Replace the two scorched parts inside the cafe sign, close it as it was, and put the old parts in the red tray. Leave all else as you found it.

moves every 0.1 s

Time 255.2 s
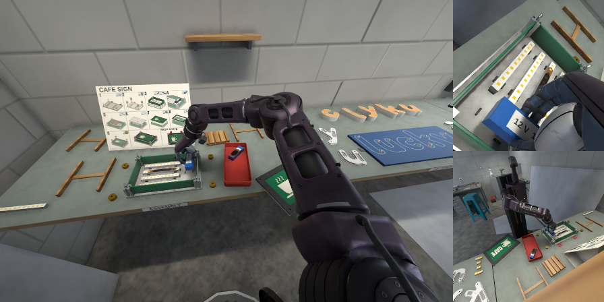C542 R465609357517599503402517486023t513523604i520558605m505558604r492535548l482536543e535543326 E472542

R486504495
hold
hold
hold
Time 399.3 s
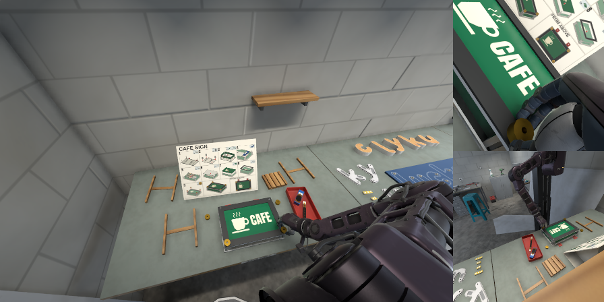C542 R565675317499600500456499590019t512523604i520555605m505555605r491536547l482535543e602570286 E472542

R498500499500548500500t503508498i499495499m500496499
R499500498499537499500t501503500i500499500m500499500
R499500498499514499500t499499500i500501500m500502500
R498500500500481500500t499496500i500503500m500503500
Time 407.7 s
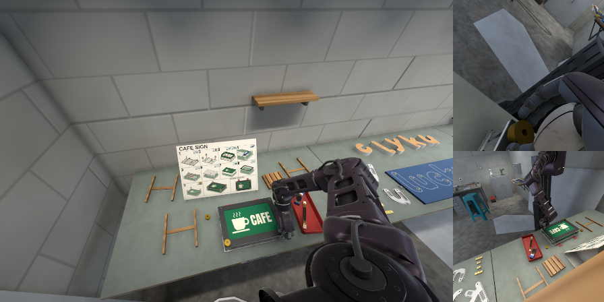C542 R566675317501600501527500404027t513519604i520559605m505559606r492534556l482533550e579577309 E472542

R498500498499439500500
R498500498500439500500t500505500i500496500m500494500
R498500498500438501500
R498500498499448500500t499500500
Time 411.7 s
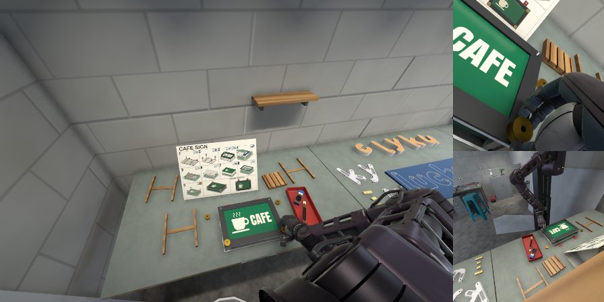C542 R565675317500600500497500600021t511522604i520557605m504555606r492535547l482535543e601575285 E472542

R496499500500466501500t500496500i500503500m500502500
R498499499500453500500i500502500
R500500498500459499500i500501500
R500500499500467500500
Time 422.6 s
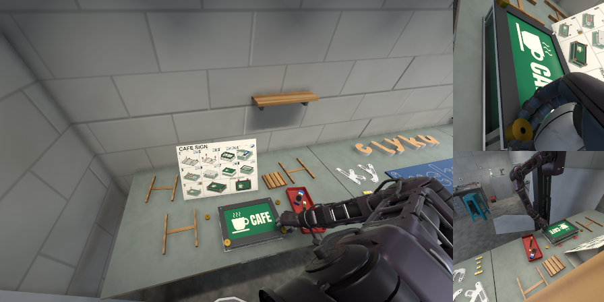C542 R565675318499600500411500546019t513522604i520555605m505553605r492535547l482535543e600570288 E472542

R498500497500522500500
R498499497500520500500e504501493
R498499497500521500500
R497500497500523500500t501511497i499493498r499501499
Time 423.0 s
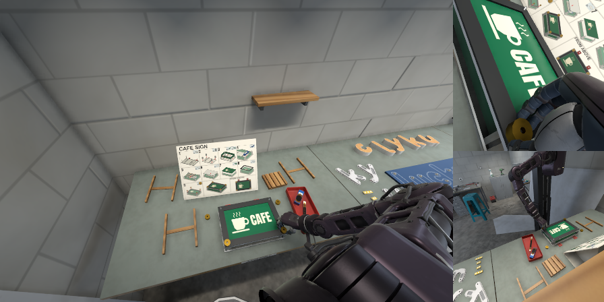C542 R565675317499600500430499572019t513523604i520555605m505553605r492535547l482535543e602570285 E472542

R497500497500527499500
R497499498500536500500
R498500498500548500500t502510498i499494499
R498500497500542499500t501505499i500498499m500497499
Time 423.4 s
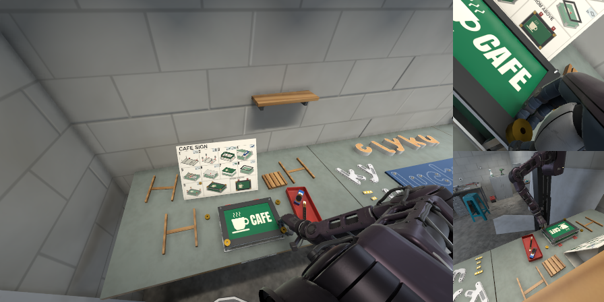C542 R565675318499600500467499594019t512522604i520554605m505553605r491536547l482535543e602573284 E472542

R498500497499525499500t501500500i500501500m500501500
R497500498500495500500t500497500i500502500m500502500
R497499499500464500500t500496500i499503500m500503500
R498499499500453500500i500503500
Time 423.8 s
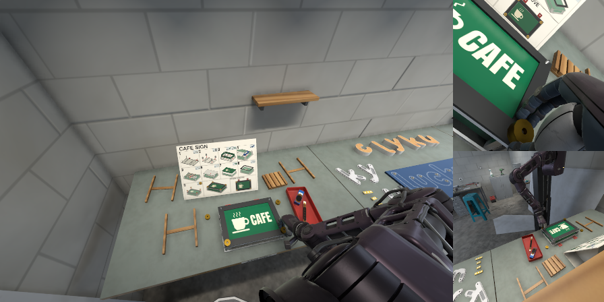C542 R565675317500600501483499599023t512521604i520556605m505556606r491536547l482535543e602573284 E472542

R499500498500459500500t500498500
R499500499500467500500t501500500i500501500m500502500r500500501l500500501
R499500499500474500500t500501500l501498502
R498499500500479500500t500501500
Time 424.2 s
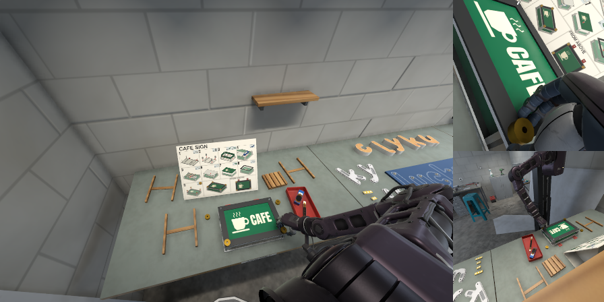C542 R565675317500600500433499574028t513519604i520559605m505558606r491536547l482535543e602571285 E472542

R497499499500480500500r501497503l501499502e496497508
R498499499500478500500r501498503l500499502
R497499500500474500500r500498503l500501503
R498500498500470500500r500500505l500500503
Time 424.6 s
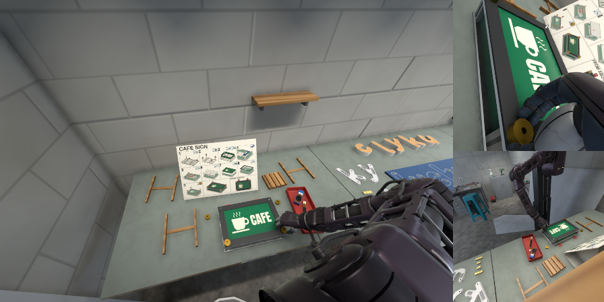C542 R565675317500600501413499550027t513519604i520559605m505559606r492534550l482533546e600570288 E472542

R498499498500463500500l500500503
R499500498499456499500
R499500498499449499500
R499500499499443499500r500500501l500500501
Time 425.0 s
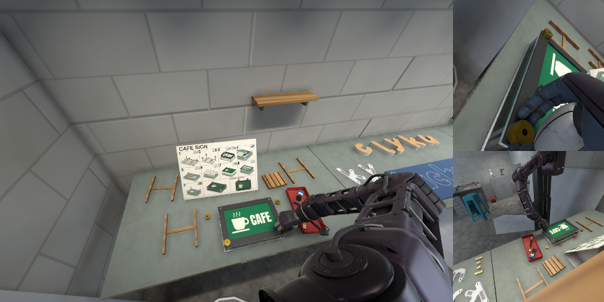C542 R565675317500600501400500495027t513519604i520559605m505559606r492534555l482533549e595573294 E472542

R499500499500440499500
R499500499500439499500
R499499499499439500500
R498499500499439500500e473505522
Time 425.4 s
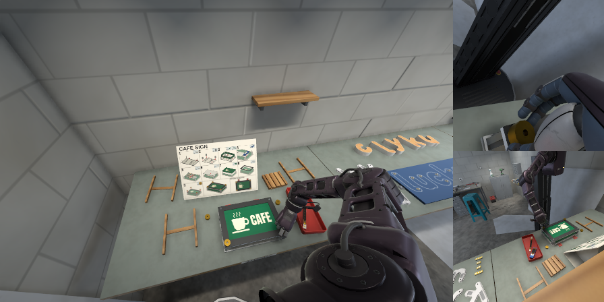C542 R565675317500600500448500415027t513519604i520559605m505559606r492534555l482533550e586578302 E472542

R498500499500439500500
R497500499500439500500
R497500498499439500500
R498499498499439500500t500502500i500497500m500496499
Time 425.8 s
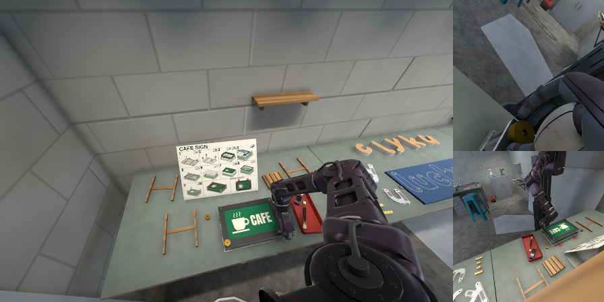C542 R566676317501600500533500406027t513519604i520559605m505559606r492534555l482533550e578578309 E472542

R498500498499439500500t500505500i500495500m500494499e489496509
R498500499499440500500t500501500i500495500
R498500499500454500500i500494500m500495500
R498500498500473501500t500499500i500494500m500501500
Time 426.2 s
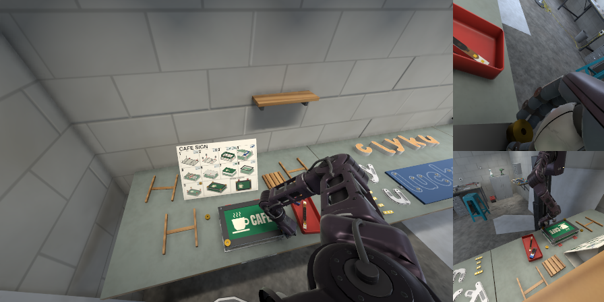C542 R566675317500600500591500459022t513520605i520555606m505554605r492534555l482533550e575576312 E472542

R498500499500488501500t500506499i499498499m500499499
R498500499500496500500t500510498i499496498m500497498r500500498l501500498
Rt501513497i499495497m500495498
Rt500508498i499495498m500497499r500500497
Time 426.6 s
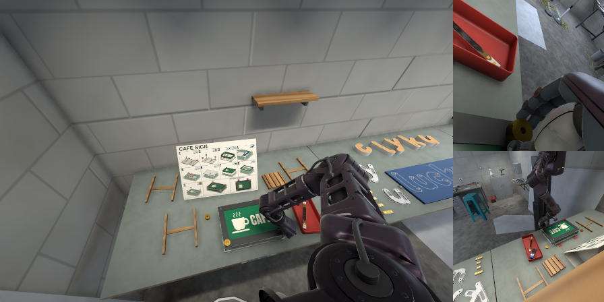C542 R565675317500600500595500469020t513522604i520555605m505554605r492534554l482533549e575576312 E472542

R499499499500501500500l501500498
R500499499500517500500i499494499m500496499r500500498
R500499499500541500500r500500498l500500498
R499499499500556500500
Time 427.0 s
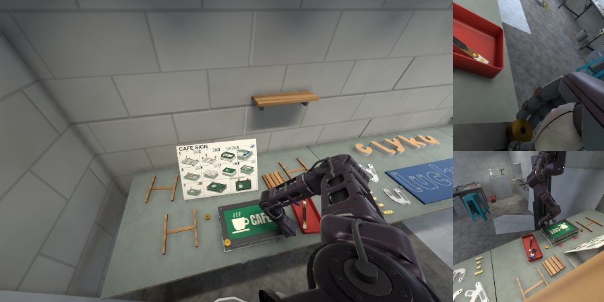C542 R565675317500600500588500453020t512522604i520554605m505554605r492533552l483533547e576577311 E472542

R499500499500559500500t502510498r500500498l500500498
R499499499500558500500t502511497i499494498m500496498r500500498
R499499499500559500500t502512497m500495498r500500498l500501498
R499499498500559500500
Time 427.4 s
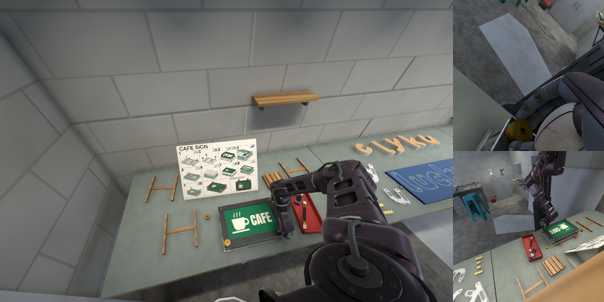C542 R565676317500600500511500401019t512522604i520554605m506554605r492533549l482533545e580578308 E472542

R499499498500559500500t503512497r499501499e518497487
R500499498500559500500l500501499
R500499498500559501500
R500499498501560501500
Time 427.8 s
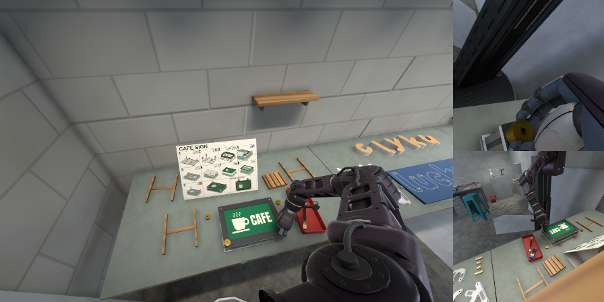C542 R565675317500600500431500427019t512522604i520554605m506553605r491534548l482534543e588577301 E472542

R499499498500559500500m499495498r500501499l500501499
R499499498500557500500
R499499498500557501500
R499499498501550500500
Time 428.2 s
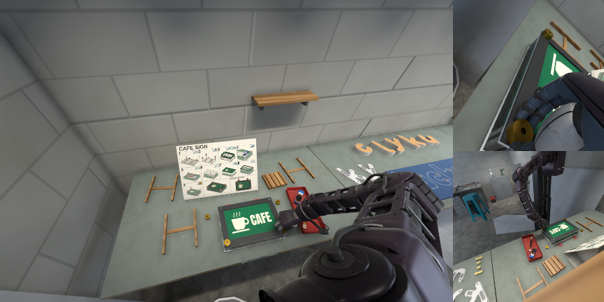C542 R565675317499600500400499504019t511522604i520554605m505554605r492535547l482535543e597572293 E472542

R499499498500541500500t505512497r500501499
R499499498500533500500
R499499498500526500500
R498499498500522500500
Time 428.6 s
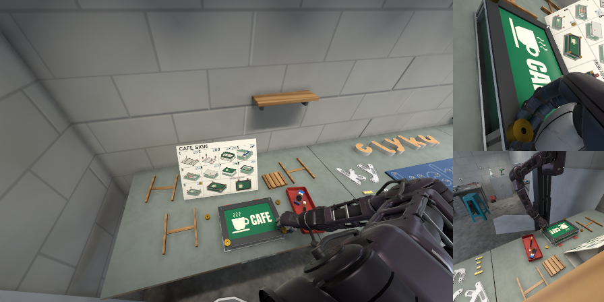C542 R565675317500600500415500553019t511523604i521554605m505554605r492536547l482535542e601570287 E472542

R498499498500520500500
R498499498500520500500
R498499498500522500500
R498499499500525500500
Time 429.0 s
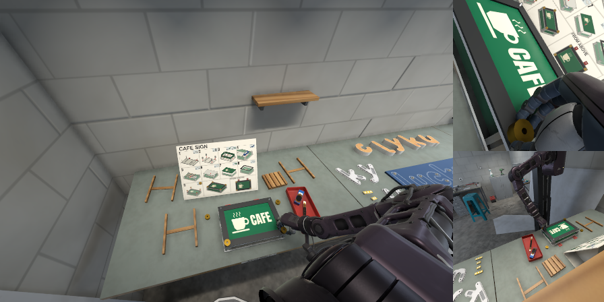C542 R565675317500600500431500572019t511523604i521554605m505555605r492536547l482535542e602571284 E472542

R498499499500533500500t506511497m500493497
R499499500500545500500
R499500498500544499500t504506499i499497499m500496499
R500500498499530499500t498500500i500501500m500501500
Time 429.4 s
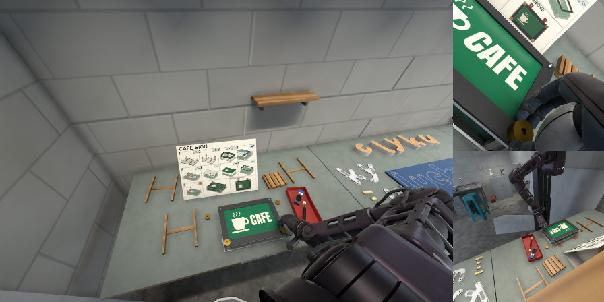C542 R565675317500600501484499599019t512523604i521554605m505555605r492536547l482535542e602574284 E472542

R500500498499515500500t498498500i500503500m500502500
Rt499496500i500504500m500503500
Rt500492500i500508500m500506500r500500501l500499501
Rt501494500i499508500m500507500r500498505l500498504
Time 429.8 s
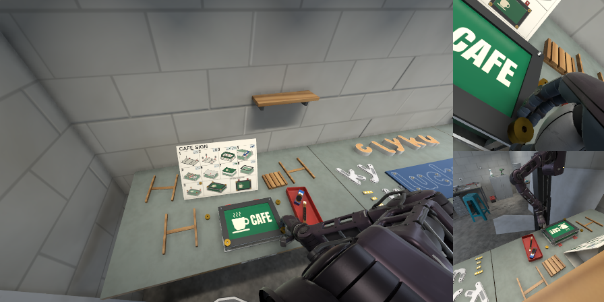C542 R565675317500600500497500600028t511519604i521559605m505559605r492536547l482535542e601575284 E472542

Rm500505500r500499504l500499503
Rt501499500i499502500m500502500r500499503l501499505
Rr500500502
R498500502t501500500i500499500l500500502
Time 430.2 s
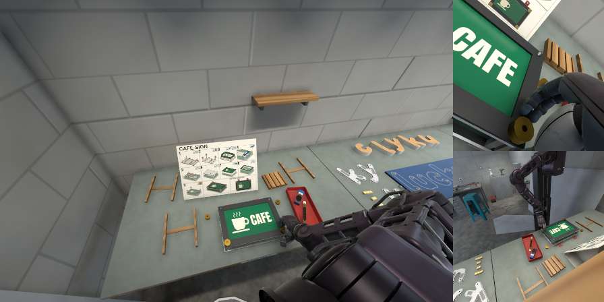C542 R565675317500600500497500600037t512515604i520565605m505564605r492534551l482533548e602575284 E472542

Rr500500502l500500501
R498499501l500500501
R498499500r500500502l501499502
Rl500500501
Rr500500502l500500501
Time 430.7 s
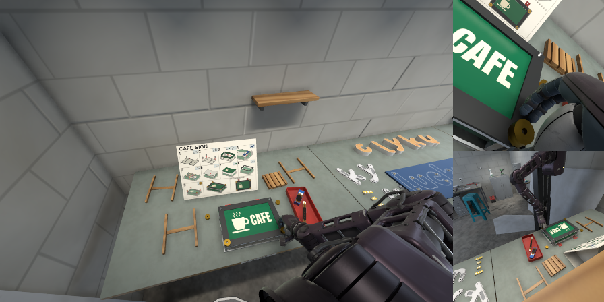C542 R565675317500600500497500600036t512515604i520564605m505564605r492534554l482533550e601575284 E472542

R499497500
R499495500
R498491500501501500500
R496487501502503501500t500499500i500501500
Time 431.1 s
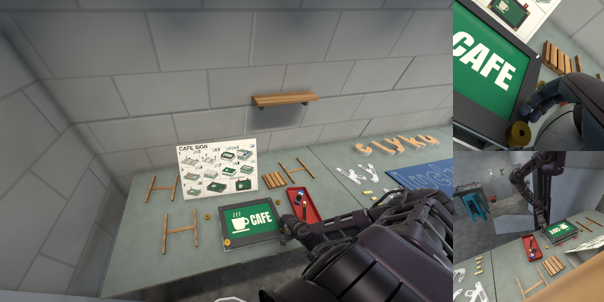C542 R565673317500600500497500600036t512515604i520564605m505564605r492534555l482533550e602573284 E472542

R489485505505508504500
R480485511508514507500
R470486516514522510500
R464486519518528511500
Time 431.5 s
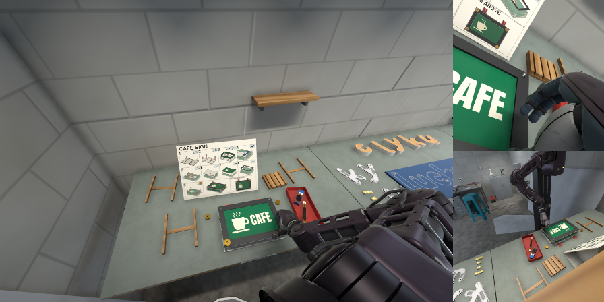C542 R557667322492599513518488598038t512514604i520565605m505564605r492534555l482533550e601577284 E472542

R463487520519529510500
R469489519516524509500
R487494515508510507500
R506500511500496505500
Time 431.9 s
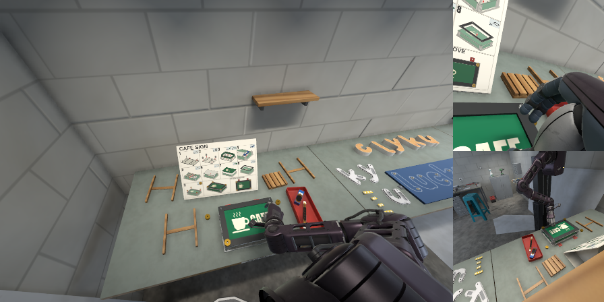C542 R545663330487592536549474583038t512514604i520565605m505564605r492534555l482533550e595592281 E472542

R521504507494484503500
R527506504490478501500
R529507502487476500500
R529506502487476499500
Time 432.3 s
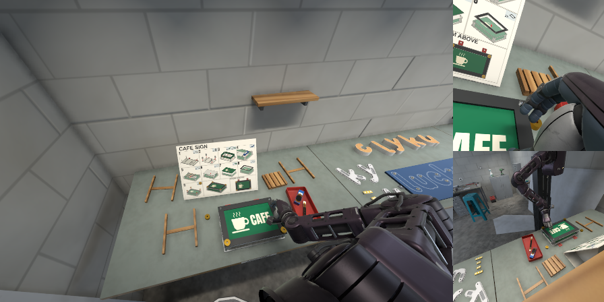C542 R554665333477595523529484594038t512514604i520565605m505564605r492534555l482533550e600576285 E472542

R529506502487475498500
R528507502487476497500
R527507502488477496500
R526507501488477496500
